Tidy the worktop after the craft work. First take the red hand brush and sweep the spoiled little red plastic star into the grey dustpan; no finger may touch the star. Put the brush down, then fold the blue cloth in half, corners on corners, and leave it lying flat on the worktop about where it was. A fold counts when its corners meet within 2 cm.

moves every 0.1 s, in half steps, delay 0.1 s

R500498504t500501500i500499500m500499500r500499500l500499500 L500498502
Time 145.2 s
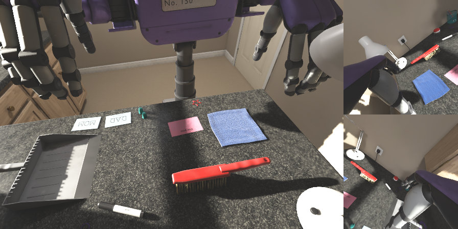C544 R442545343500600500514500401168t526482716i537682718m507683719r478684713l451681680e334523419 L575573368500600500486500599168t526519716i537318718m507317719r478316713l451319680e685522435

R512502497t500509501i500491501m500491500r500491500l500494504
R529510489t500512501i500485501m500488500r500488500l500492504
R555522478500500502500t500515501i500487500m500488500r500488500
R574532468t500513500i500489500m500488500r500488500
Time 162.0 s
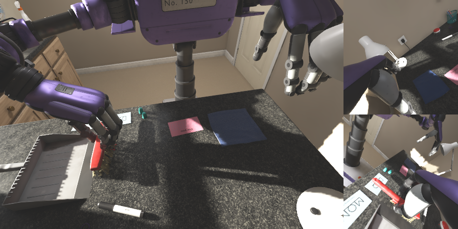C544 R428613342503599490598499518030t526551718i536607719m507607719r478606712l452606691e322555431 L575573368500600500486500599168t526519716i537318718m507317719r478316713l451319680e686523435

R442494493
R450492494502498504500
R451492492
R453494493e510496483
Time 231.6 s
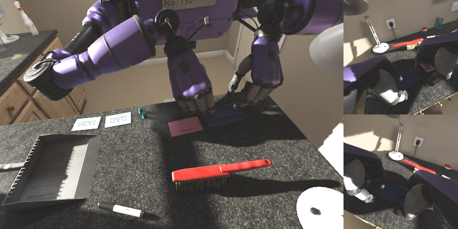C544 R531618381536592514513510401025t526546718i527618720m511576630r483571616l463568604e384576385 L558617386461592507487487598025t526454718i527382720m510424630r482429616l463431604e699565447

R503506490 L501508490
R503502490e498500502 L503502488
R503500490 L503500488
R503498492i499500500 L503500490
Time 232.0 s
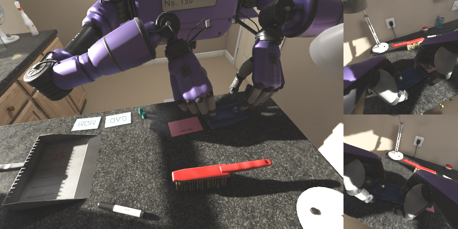C544 R531619378535592515514510401024t526546718i527618720m510576630r483571616l463568604e384577385 L559619383461592507487487598025t526454718i528383720m510424630r482429616l463431604e699566447

R503500494i498500500
L500498500
Li499500500m501500500
R500498504i499500499
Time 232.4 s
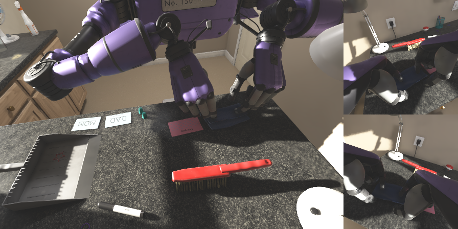C544 R532619377536592515514510401024t526546718i526617720m510576630r483571616l463568604e384576385 L559619382461592507487487598025t526454718i528383720m510424630r482429616l463431604e699566447

R500496502t500504500i500495500 L500498502t500496500i499504500
R501484494500498502500t500505500i500495500 L501486494500498500500t500488500i500512500e493492491
R504474480500494502500t500505500i500495500 L500474484500496498500i500512500
R509478457500490504500t500500499i500499500m500501500 L502476462500490496500t500496499i500505499m500500499r500500499l500500499
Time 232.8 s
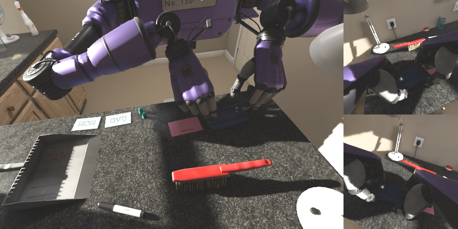C544 R532618376535593514514510402018t526550718i527614720m510576630r483571616l463568604e384576384 L559617381461592506486487598013t526446718i527390720m511424630r482429616l463431604e699565447

R512490435501486506500t500504499i500494499m500501498r500500499l500500499 L506492444501486492500t500499500i500502500m500501500l500501500
R512502429501484506500t500503500i500497500m500501500r500499500l501500500e502492498 L507504436501486492500t500499499i500504499m500500499
R512506435500488502500t500504500i500495499m500500499r500500499l500500499e500498500 L506508444499488494500t500492498i501510498m500500495r500499496l501499497
R507512457498494500500t500500501i500501500m500500501r500500501l500500501 L506512462498492498500t500501500i500501500m500500501r500500501l501500500
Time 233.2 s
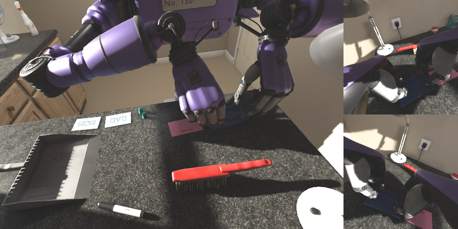C544 R534617362528594520525513404013t527554717i527610719m511576629r483570615l463568604e385571383 L561616369465593505476486596006t527442717i528397719m511424629r482430615l462432604e693563440

R505518474i500501500m499500501 L504518478t500497499i500503499m500500499r500500499l501500499
R503514488 L503514488t500502501i499494501m500500503r500500502l500500502
Rl501500500 Lt500499500i500501500m500500501r501500500l501500500
Ri501500500m499500500 Lt501495499i501505498m500500496r500499496l500499496
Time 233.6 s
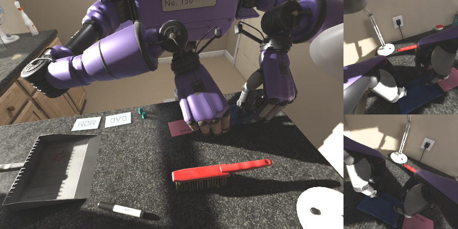C544 R535620357527594521527513405014t527553718i528610719m510576630r483570616l462568605e386572383 L562619364465594504474486596003t527440716i528398719m511424629r483429615l463431604e692564439

L500498504t501490497i502511496m500501494r500500495l501499495
R502500502 Lt500502502i499494502m500500502r500501502l500500502
Rm499500500 Lm500500504r500500504l500500503
R500500502i501500500 Lt499507502m500499504r500500504l500500503
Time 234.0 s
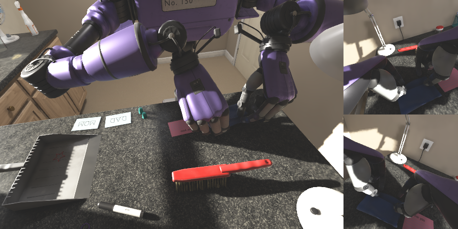C544 R535620357528594519526512404014t527553718i529610719m509577630r483570616l463568605e385572383 L562619364465594503474487596000t527437717i528400718m511424628r483430613l463431602e692564439

R502500502i500501500 L500498504l501501501
Ri500501500
Rm501499500
hold
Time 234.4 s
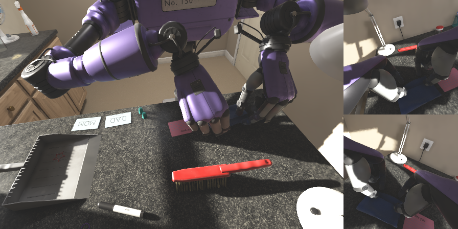C544 R535620357528594519526512404014t527553718i530609719m509577630r483570616l463568605e386573383 L562619364465594503474487596006t526441717i527395720m511423630r483430616l463432604e692564439

Ri499501501
R500498502 L498502502
R500504502504500500500i499500500 L498510502
R500506502i499499500m501500500 L500512502
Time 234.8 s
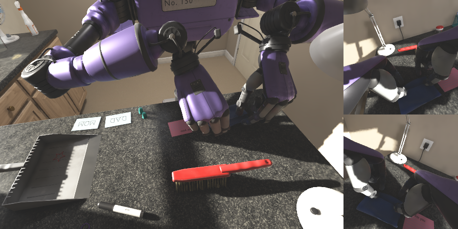C544 R535620357528594519526512404014t527553718i529611720m510576630r483570616l463568605e386573383 L562620364465594503474487596006t526441717i527395720m511423630r483430616l463432604e692565439

Ri498499500
R500500500t500504499i498497499m501500499r500500499l500500499 L500500504
R500502498502500500500t500509498i499493498m500500496r500500496l500501497
R502502496504500500500t501513497i501489497m500499494r500500495l501501495
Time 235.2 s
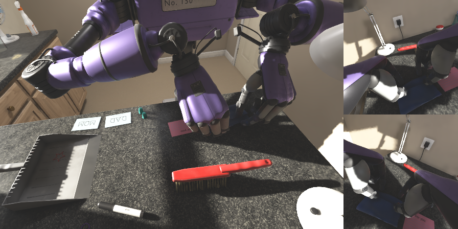C544 R535621357528594521526514404010t527555717i527607719m511576629r483570615l463568604e386573383 L562621364465594503474488596006t526441717i528396720m511423630r483430616l463432604e692565439

R502500496t501515496i502486496m500499494r500500495l502501495 Li499498500
R502498496502500502500t500510497i501491497m500500494r500500495l501501496 L500500502502500500500t500499500i500502499
R502496496504500502500i501495499m500500494r500501495l501501496 L500500498504500500500t500494499i501507498m500501497r499500497l500499498
R505498494t500503500i500498500m500500495r500501495l501501496 L501500494504500500500t501489497i502511497m500501494r500500495l501499495
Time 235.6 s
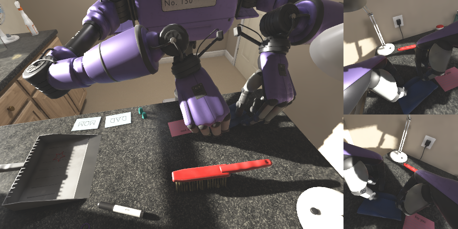C544 R536621355527593524526517405000t528570714i529594715m511575621r483571608l463570598e387573383 L562621364465594503474487596005t527441717i528397719m511423630r483430616l463432604e692565439

R503498494504500500500t500503500i500497500m500500495r499501495l500501496 L501498494506500501500t501486496i502513496m500501494r500500495
R500498496504500500500t500505499i500496499m500500495r499501495l500501496 L501498494506500501500m500500494r500500495l501499496
R501498494506500501500t501506498i501495498m500500495r499501495l500501496 L501498494506500503500t500493498i501506498m500500494r500499495l501499496
R503500494508500503500t501507498i501494498m500501496l500501497 L501498494506500503500m500500495r500499495l501499496e493500493
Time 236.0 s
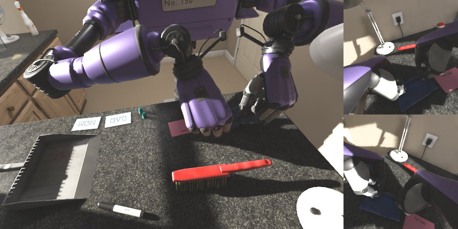C544 R536621354526593527526520406000t527571714i529593716m512576614r483571602l462572592e388572382 L562621362464593508474482595000t527430714i529408716m511424622r483430609l463430598e691565438

R505498494508500503500m500502497r500502497l500501497 L503498494508500503500i501506498m500500495r500499495l500499496e493498493
R502496496506500501500t501508498m500502498l500501498 L500496496506500503500t501494498m500500495r499499495l500499496
Ri501493498m500502498r500503499 Lm500500495r499499495l500499496
Rr499503499 Lm500499495r499499496l500499496
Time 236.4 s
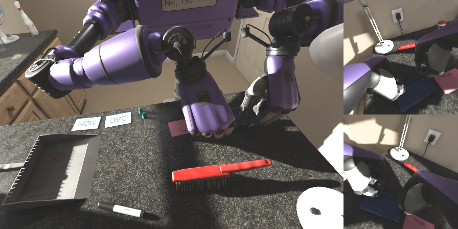C544 R537621353525591533526526407000t527572715i529593716m512578611r483573598l461573589e391571381 L562621361462592513475477594000t527430715i530409716m512424615r483429602l463429592e691564438

Rt500508497i501492497 Li501506498m500499496r500498497l500499497
Rt500509497i501492497 Lm500498497l500499498
Lr499497499
Lt501493498r499497499
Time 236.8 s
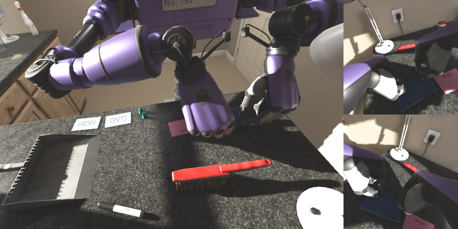C544 R537621353525591532526526407000t527572715i529593716m512579610r482575598l461573589e391572382 L562621361462592512475477594000t527430715i530408716m512422610r483427599l462427589e691564438

hold
hold
L500498502t500493498i501507498
hold
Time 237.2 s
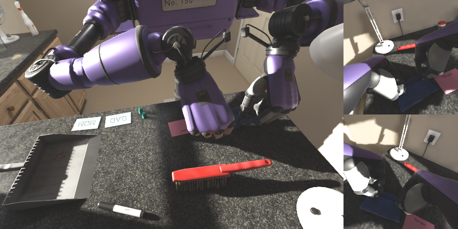C544 R537621353525591532526526407000t527572715i529593716m512579610r482576598l461573589e391572382 L562621361462592512475477594000t527430715i530408716m512421610r482425598l461427589e691564438

hold
Lt501492498i501508498
hold
R500496504t501508498 L500496502
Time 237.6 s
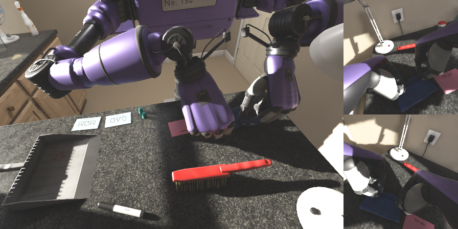C544 R537621353525591532526526407000t527572715i529593716m512579610r482576598l461573589e391572382 L562621361462592512475477594000t527430715i529409717m512421610r482425598l461427589e691564438

R500488504498500500500t500503499i500497499m499499503r500499503l501499503 L500488502t500496499i500503499m499501503r500501503l501501503
R500478504496498500500t500493502i499507502m499499508r500498507l502497509 L500478504498498498500t500504501i499494501m499501508r500501507l502503510
R499482506490494499500t499486503i498513503m500495514r501494512l501498509 L497482506494494497500t499509502i498488502m500504514r501506512l501502509
R499492508486492496500t499487502i498512502m500498515r500497512l501497511 L495492507493492495500m500501515r500503512l501503511
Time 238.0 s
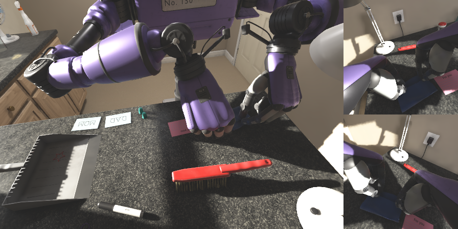C544 R537618353525592530527523407000t527568716i529597718m511577616r482573604l462571595e390571381 L563618361463592511473478594000t527432716i529405718m511423616r482426604l462430595e691563438

R499500508486494496500i499507501r500499508 L495500506493492495500
R500500504488494497500m499500504r500500504 L496498504494494497500m499500504r500500504
R502498504494496497500m500501503r500500502l501500502 L500498504496496498500t500501500m500500502r500500502
Rm500501502 L500498504
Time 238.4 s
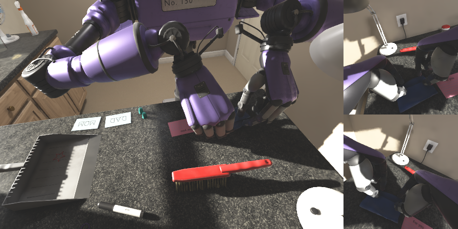C544 R537618353526594522532514406007t526557717i527607719m511575628r483570614l463568604e387572382 L562618361464593503467484593002t526439718i528397719m511424629r483430615l463432604e690563436

Rm499501501
hold
L500498502
hold
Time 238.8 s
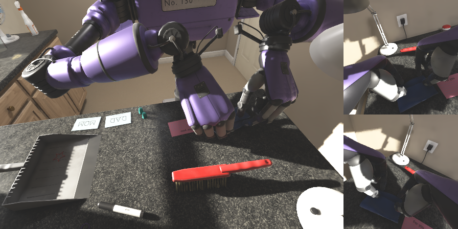C544 R537618353526594523532514406008t526557717i528607720m510576630r483571615l463568605e387572383 L562618361465594503467485593003t526440717i528397719m511424630r483430615l463432604e689563436

Ri501500500
Rm499500500
hold
hold
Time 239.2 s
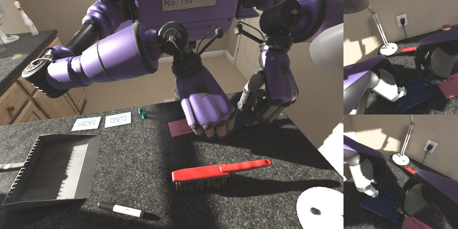C544 R537618353526594523532514406008t526557717i529607719m510576630r483571615l463568605e387572383 L562618361465594503467484593003t526440717i527397719m511424630r483430615l463432604e689563436

R500504496502500500500m499500500 L500504496504500500500
R503512488 L503510490506500503500
R503516490502500500500i500501500m499500500e512506497 L503516492
R502514498m499500500 L502514498
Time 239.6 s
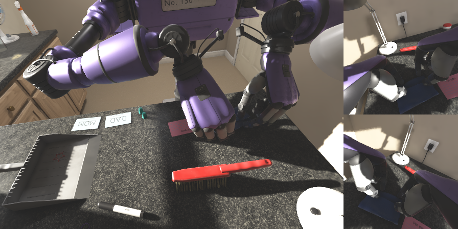C544 R537620352526594524532515407008t526557717i529606719m509576630r483571615l463568605e388572383 L562620360464593506468481593003t526440717i527397719m511424630r483430615l463432604e689563436

R500504504 L500506504
Rt500502501i499500501m501500500
R500504500502502500500t501503499i499498499m501500498r500500499l500500499 Li499498501
R500504498504500502500t501509498i500492498m501499494r500500495l500500495
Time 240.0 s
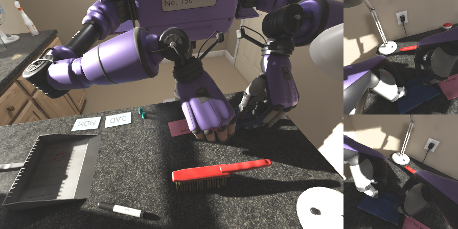C544 R538621351526593524532515407006t526558718i529604719m509576630r483571615l463568605e387572383 L563621360464593505468482593002t526440717i528399719m511424630r483430615l463432604e689564437

R500504498506500503500t501515496i501487496l501501495 Li499496501
R502502498t501516496i501487496m501500494r500500495l501501496 L500504504502500500500i499498500
R502500496504500500500t500508498i500494498m501500494r500501495l501501496 L500504500504500500500t500496499i500503499m500500499r500500499
R502498496504500502500t500499500i499501501m501500495r500501495l501501496 L502502498506500501500t501492498i501507498m500500494r500500495l501499496
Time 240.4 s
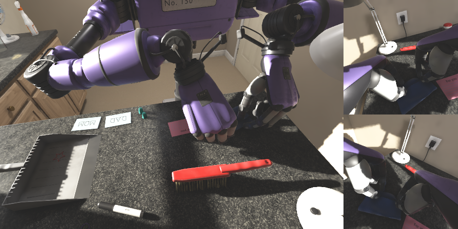C544 R538622351525593527532519407000t527570715i530594716m511576623r483571609l463569599e389572382 L563621359464593506468482593002t526439717i528399719m511424630r483430615l463432604e689564436

R503498494506500503500t500498501i499503502m500500495r500501495l501501496 L502502496506500503500t501487497i502512497m500501494
R502498496506500503500t500499501i499502501m500500495r499501495l500501496 L502500496508500503500t501487496i502512496m500500494r500500495l501499496
R502500496506500503500t500501500i500501500m500500495r499501495l500501496 L502500496508500503500t501490497m500500494r500499495l501499496
R502500496506500503500t500502500i500499500m500500495r499501496l500501496 L501498494508500503500t500497499i500502500m500500495r500499495l501499496e493500493
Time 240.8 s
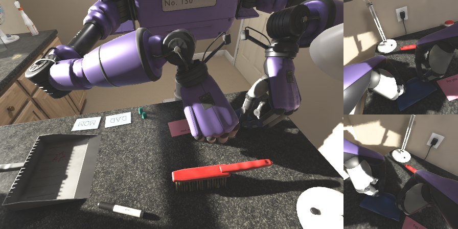C544 R538622350523592532532524408000t527568716i529594717m511577616r483572603l463571593e391571381 L563622359462592511468476592000t527429715i529409716m511424622r483430609l463431599e689565436

Rm500501495r500502497l500501497 Lt500502501i500497501m500500495r500499495l501499496
Rr500502498l500502498 Lt500501501i500499501m500500495r499499495l500499496
Rt500503499i500499500m500502497r499503498l500501499 Lt500498500i500501500m500500495r499499495l500499496
Lt500498500i500501500m500499495r499499496l500499496
